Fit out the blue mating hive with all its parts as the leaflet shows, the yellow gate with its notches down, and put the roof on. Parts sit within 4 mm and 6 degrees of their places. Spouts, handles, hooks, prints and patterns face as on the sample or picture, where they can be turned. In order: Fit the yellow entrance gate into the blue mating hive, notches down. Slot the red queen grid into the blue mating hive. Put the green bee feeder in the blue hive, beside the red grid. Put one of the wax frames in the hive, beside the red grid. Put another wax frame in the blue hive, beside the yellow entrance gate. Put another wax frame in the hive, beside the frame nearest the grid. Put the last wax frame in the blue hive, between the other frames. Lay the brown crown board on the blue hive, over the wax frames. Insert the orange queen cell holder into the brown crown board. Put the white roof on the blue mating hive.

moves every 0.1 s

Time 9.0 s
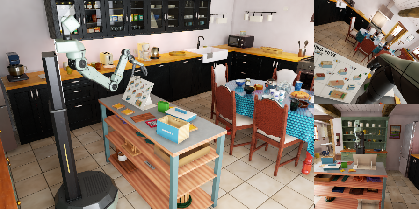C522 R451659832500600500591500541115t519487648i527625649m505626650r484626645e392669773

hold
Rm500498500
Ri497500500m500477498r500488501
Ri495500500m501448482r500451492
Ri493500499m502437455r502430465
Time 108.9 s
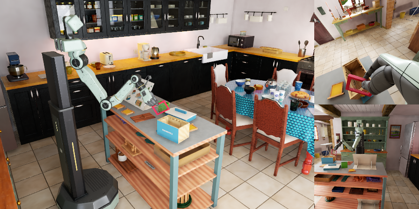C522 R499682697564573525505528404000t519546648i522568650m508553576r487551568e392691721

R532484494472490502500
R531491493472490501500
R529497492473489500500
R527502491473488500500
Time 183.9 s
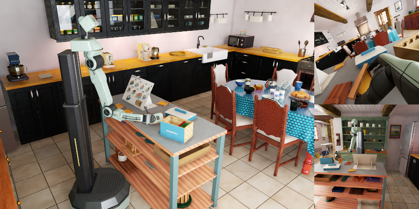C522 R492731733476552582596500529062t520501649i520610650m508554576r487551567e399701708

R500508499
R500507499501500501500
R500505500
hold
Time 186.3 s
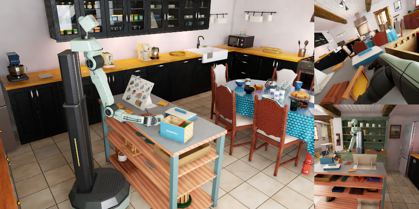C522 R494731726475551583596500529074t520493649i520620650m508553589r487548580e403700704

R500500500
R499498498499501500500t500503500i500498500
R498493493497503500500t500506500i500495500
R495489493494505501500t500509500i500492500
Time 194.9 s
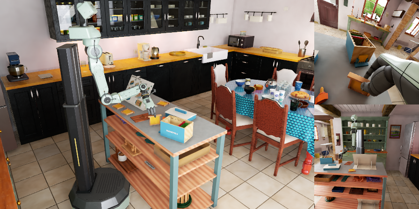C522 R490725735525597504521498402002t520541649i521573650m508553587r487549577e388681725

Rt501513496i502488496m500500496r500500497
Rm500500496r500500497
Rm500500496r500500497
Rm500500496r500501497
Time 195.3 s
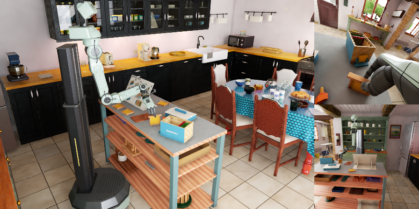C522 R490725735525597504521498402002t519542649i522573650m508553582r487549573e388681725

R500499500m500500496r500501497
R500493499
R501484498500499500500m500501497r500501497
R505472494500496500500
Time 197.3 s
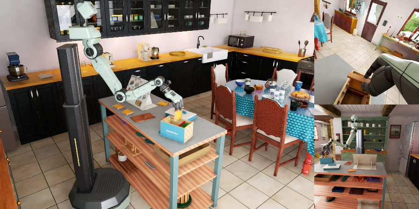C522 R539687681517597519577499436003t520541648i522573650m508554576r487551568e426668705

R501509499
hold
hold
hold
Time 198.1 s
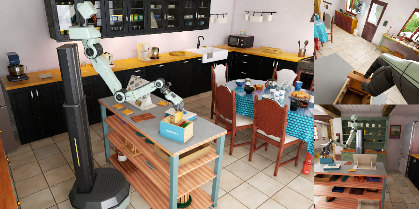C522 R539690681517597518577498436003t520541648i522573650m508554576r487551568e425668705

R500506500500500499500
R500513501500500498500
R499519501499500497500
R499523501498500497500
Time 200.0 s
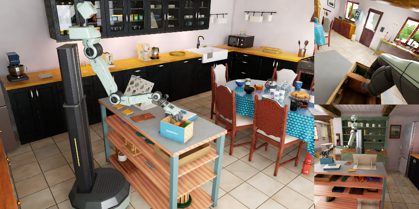C522 R539713680528595511576486437003t520541648i522573650m508554576r487551568e414674709

R500506498
R500504499
R500502501501500499500
R499501502
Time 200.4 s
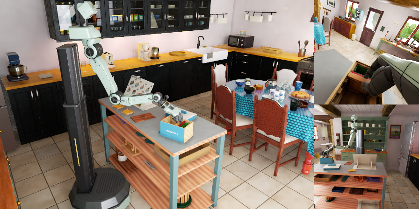C522 R539715680528595512576486437003t520541648i522573650m508554576r487551568e414674709

R498501502
R497501502
R497501502
R498500501
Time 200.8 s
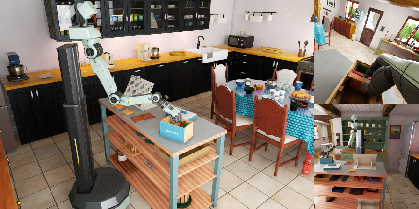C522 R538715681528595512576486437002t520542648i521573650m508554576r487551568e413674709

R498501501
R499501500
Rt502511497m500500499
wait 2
Rt501505498i501493498
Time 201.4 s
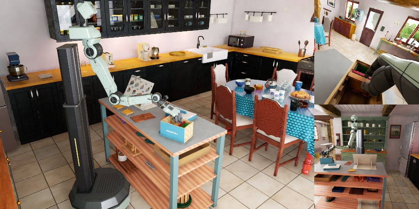C522 R538715681528595512576486437002t520542648i521574650m508554575r487551568e413675709

Rt500500499i500500501m500500501
Rt500499500i500501500
hold
Rt500499500i500501499
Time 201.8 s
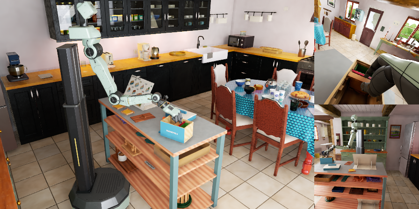C522 R538715681528595512576486437005t520541648i521576650m508554576r487551568e413675709

Rt500499500i500501500
R500497500
R500490500t500499500
R501486500
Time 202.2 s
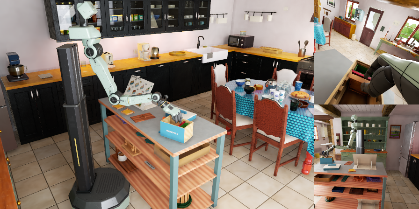C522 R538714681528595512576486437006t520540648i521577650m508554576r487551568e413675709

R500486500t500497501m500499505r500498504
R500490500m500498508r500497507
R500496500m500497506r500497508
Rt500499500i499499500m500498505r500499507
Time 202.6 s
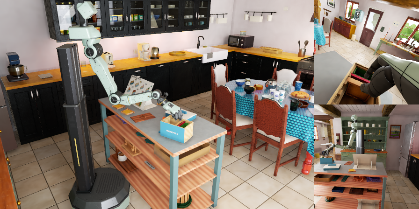C522 R538709681528595512576486437008t520537649i521577650m509551583r487548574e414674709

Rt500499500m500499504
Rr500501503
Rm499501502
Rm499501502r500500501
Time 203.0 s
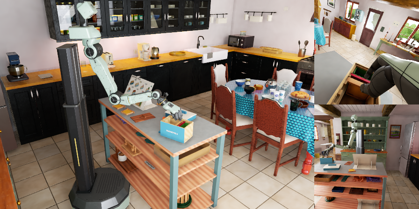C522 R538709681528595512576486437008t520536649i521576650m508551587r487549579e414674709

hold
Rm500501502
Rm500501501
R500499500m500501501
hold
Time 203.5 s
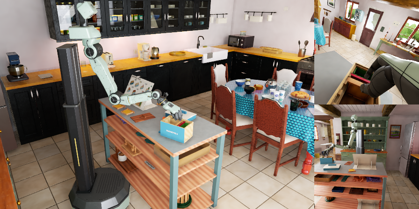C522 R538709681528595512576486437008t520536649i521576650m508552589r487548580e414674709

R499497502500498500500t500497500i500503500
R497491504500496500500t500494500i499506500
R491488510500492500500t500491500i499509500
R483489519500485501500t500490500i499510500
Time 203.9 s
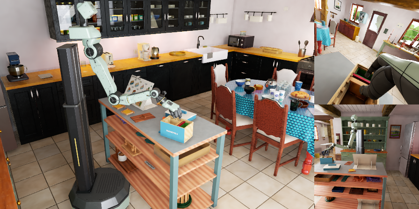C522 R535705684526595515582486444019t519529649i520583650m508552590r487548580e412675709

R476492527500479502500t500489500i499511500
R471495533500474502500t500489500i500511500
R469498537499472502500t500489500i500511500
R468500538499472502500t500489500i500511500
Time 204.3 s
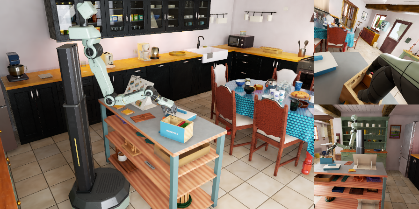C522 R522703699517596521597488480040t519516649i520597651m508552590r487548580e404678710

R467502539500471503500t500489500i500511500
R467504540500471503500t500488500i500511500
R466504541500471503500t500489500i500510500
R464506543500471503500t500489499i500510499
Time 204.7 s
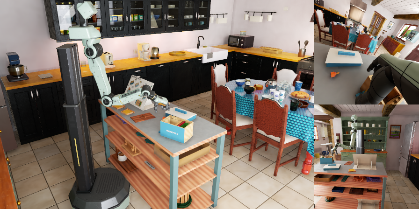C522 R506705717503597523597491523062t519501649i520612651m508552590r487548580e397680712

R464507544500471503500t500489500i500510499
R463508545500472503500t500490500i500509499
R463508545500472503500i500506499
R462510546500471503500
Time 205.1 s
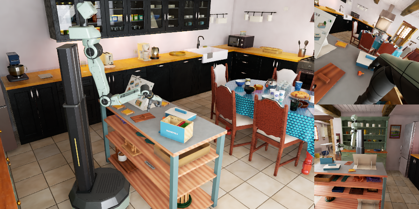C522 R489708737491598520578495562077t519490648i519621650m508552590r487548580e393681715

R462510546500472503500t500499500
R463510546500472503500
R462510546500472503500
R462510546500472503500
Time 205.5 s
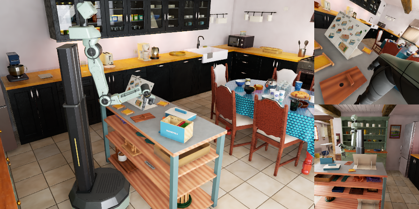C522 R471713756480597512546498589077t519490648i520619650m508552590r487548580e390681718

R462511545500472503500
R462511545500472503500
R463512544499472503500
R464513544499472503500
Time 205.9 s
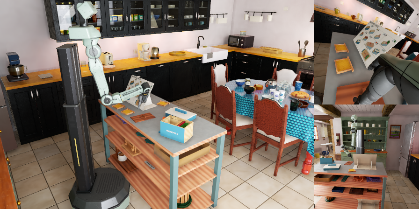C522 R454718775474597500504501600077t519490648i520619650m508552590r487548580e391681722

R464514543500472503500
R465514541500472503500
R465515539500472503500
R466516538500473503500
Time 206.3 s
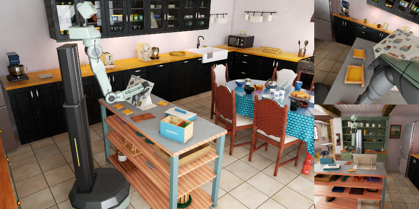C522 R439724792473596487462502592077t519490648i520619650m508552590r487548580e396679729

R469517534499475503500
R473517529500479502500
R479516523500483501500
R484516515500488501500
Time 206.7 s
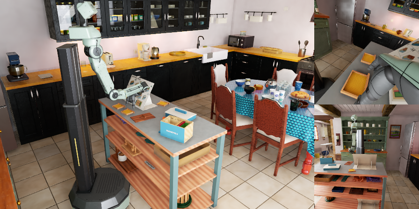C522 R428731804477595478436502576077t519490648i520619650m508552590r487548580e400677739

R490513508500493501500
R496509504501497501500
R498505501
hold
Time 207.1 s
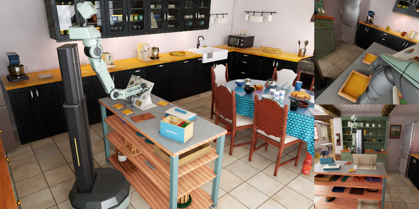C522 R426735805476594477432501573077t519490648i520619650m508552590r487548580e401676741

hold
hold
hold
hold
R500507500
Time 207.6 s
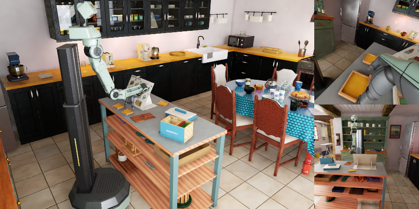C522 R426735805476595478432500574077t519490648i520619650m508552590r487548580e401676741

R499514499
R498517498500500499500
R498517498
R499514499
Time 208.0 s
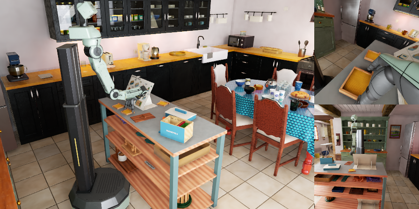C522 R425743804477595477432501574077t519490648i520619650m508552590r487548580e400676741

R499510499
R500506499
hold
hold
hold
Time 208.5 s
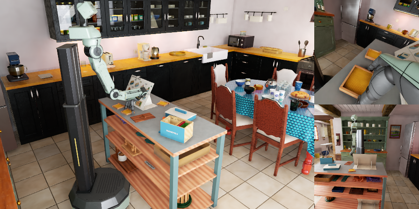C522 R425745804477595478432501574077t519490648i520619650m508552590r487548580e400676741

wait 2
Rt500503501i500499500
Rt500505501i500497500
Rt500505500i500499499
Rt500503500
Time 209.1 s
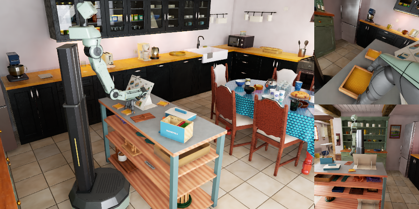C522 R425745804477595478432501574069t519494649i520613652m508552590r487548580e400676741

Rt500503499
Rt500504500
Rt500503501
Rt500512502i500494501m500500497r500500497
Rt501522502i501483502m500499496r500500496
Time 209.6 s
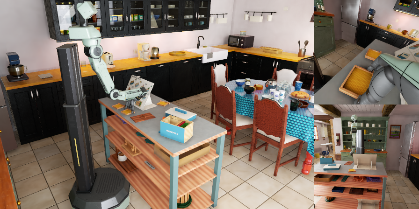C522 R425745804477595478432501574065t519498649i520612652m508552589r487548579e400676741

Rt501525501i501480502m500500496
Rt501525501m500500496r500500497
R500501500499499500500t501526501m500500496r500500497
Rt501527501m500500496r500500497
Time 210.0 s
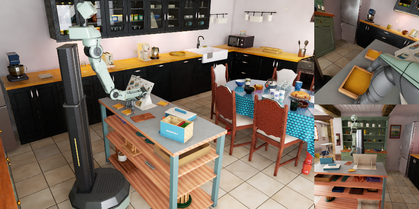C522 R425745804477595477432501573064t519497649i520609653m508552583r487548574e401676741

Rm500500496r500501497
Rm500500496r500501497
R500497499
R500491499500501499500m500501497r500501497
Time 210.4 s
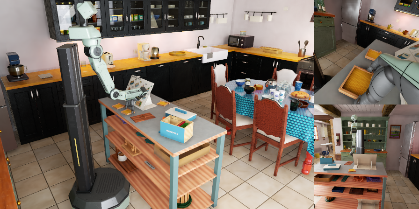C522 R425744804477595477432501573064t520497649i520609653m508552578r487549571e401676741

R504484497500504496500
R511479491499507491500
R517477485498511487500i500484501m500501499r500502499
R523479480498515483500
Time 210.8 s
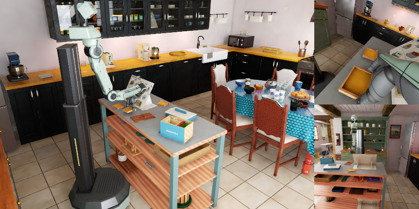C522 R430736800487597478441510580065t519497649i520609653m508553576r487551568e395679735

R528482476497518480500
R531483475497518479500
R534484473496518478500
R536485471495519478500
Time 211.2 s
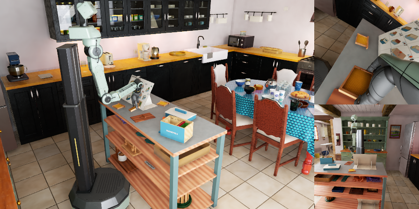C522 R445728789511596475471527592065t520497649i520609652m508554576r487552568e386681726

R539485469495519478500
R542485468494518478500
R544487466494517477500
R545489466494517476500
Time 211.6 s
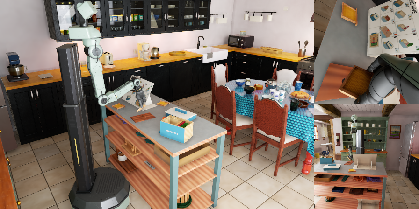C522 R464721774532587462509537592065t520497649i520609652m508554576r487552568e380682721

R544492466494517477500
R544495467494517476500
R543499467494517475500
R542503468495516475500
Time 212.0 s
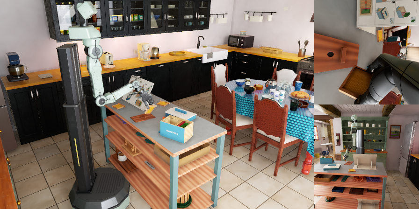C522 R485718758547569445546534582065t520497649i520609652m508554576r487552568e377682719

R540506471495514476500
R535509475496513478500
R531511478497511479500
R527513481497509481500
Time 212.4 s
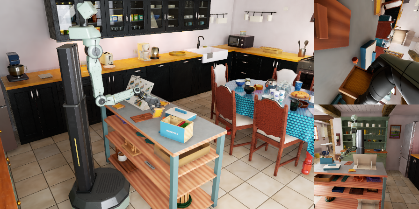C522 R501720746553549431571518568065t520497649i520609652m508554576r487552568e377682719

R524516484497508483500
R520518487498507486500
R516519490499505489500
R510517494499503493500
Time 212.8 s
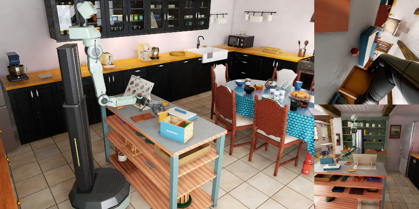C522 R510727739554536424581503558065t520497649i520609652m508554576r487552568e383682722

R504512498
R500507500
hold
hold
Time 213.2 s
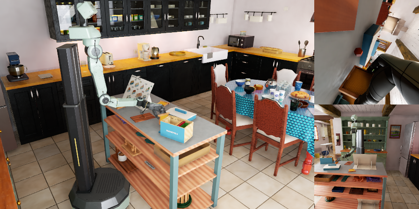C522 R511730738554534423582501558065t520497649i520609652m508554576r487552568e384682723

hold
hold
hold
R501504500500499498500
R501508500500499497500
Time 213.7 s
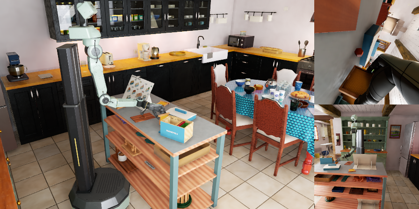C522 R511731738555533423581500558065t520497649i520609652m508554576r487552568e384682723

R500508500500499498500
R500505501500499499500
R500503500
hold
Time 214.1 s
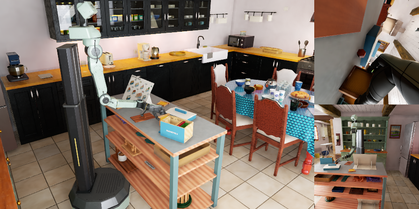C522 R511733739556532424581499559065t519497649i520609652m508554576r487552568e385682723

hold
Rt501514501i500492501
Rt500499500i500501500
hold
Ri500502500
Rt500500501
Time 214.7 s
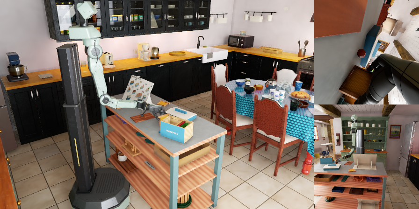C522 R511733738556532424581499559068t519495649i520611652m508554576r487552568e385682723

Ri500501500
Rt500496499i500502499
hold
Rt500498500
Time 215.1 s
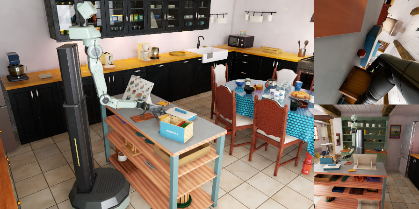C522 R511733738556532424581499559071t519492649i520609652m508554576r487552568e385682723

Ri500504499
hold
hold
Rt501500500
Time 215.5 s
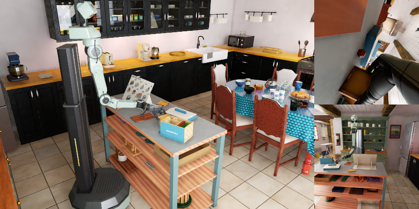C522 R511733738556532424581499559071t519491649i520609653m508554576r487552568e385682723

Ri500505499
hold
Ri500504499
Rt500497499i500508498m500499505r500498505
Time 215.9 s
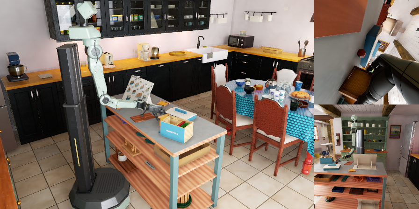C522 R511733738556532424581499559072t520491649i520611652m508554576r487552568e385682723

Ri500511497m500498509r500497508
Ri500512497m500498509r500497508
Rm500500507r500499506
Rt500499500i499506498m500501505r500500504
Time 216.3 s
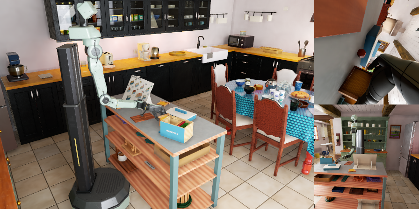C522 R511733738556532424581499559079t519488648i520621650m508552586r487549577e385682723

hold
Ri500502499r500500501
hold
hold
